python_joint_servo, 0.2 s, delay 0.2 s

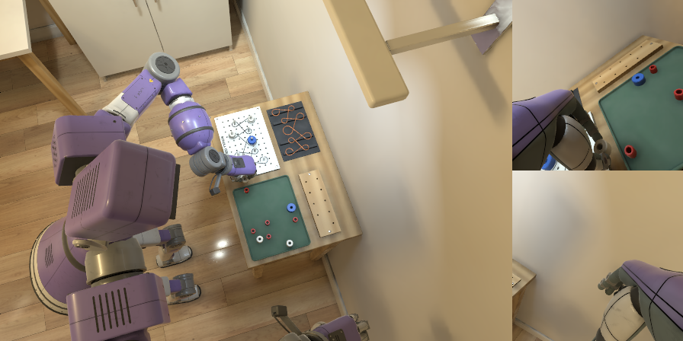R joints 21 117 20 111 102 -61 32, 473 -339 402, 0 0 -100, 100 0 0, 96, tips 15 -12 123, 21 106 124, 4 106 125, -13 107 122. L joints 86 55 -93 134 21 -80 89, 409 139 69, 0 0 -100, -100 -1 0, 9, tips 15 -30 124, 15 -61 125, 7 -45 63, -10 -43 56. Torso joints 433. Base. Camera 333 -258 1298, 9 32 -94, 96 -27 0
right.servo_j([0.370, 2.044, 0.356, 1.934, 1.781, -1.063, 0.559])
right.gripper.move(0.096)
right.move_thumb(0.015, -0.012, 0.123)
right.move_index(0.021, 0.106, 0.124)
right.move_middle(0.004, 0.106, 0.125)
right.move_ring(-0.013, 0.107, 0.122)
left.servo_j([1.502, 0.953, -1.628, 2.347, 0.362, -1.402, 1.547])
left.gripper.move(0.009)
left.move_thumb(0.015, -0.030, 0.124)
left.move_index(0.015, -0.061, 0.125)
left.move_middle(0.007, -0.045, 0.063)
left.move_ring(-0.010, -0.043, 0.056)
torso.move(0.433)
base.move(0.000, 0.000, 0.000)

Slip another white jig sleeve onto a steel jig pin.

right.servo_j([0.371, 2.045, 0.357, 1.933, 1.781, -1.064, 0.558])
left.servo_j([1.513, 1.254, -1.632, 2.332, 0.398, -1.115, 1.411])
left.gripper.move(0.000)
left.move_thumb(0.016, -0.042, 0.121)
left.move_index(0.018, -0.050, 0.122)
left.move_middle(0.006, -0.045, 0.063)
left.move_ring(-0.010, -0.043, 0.055)
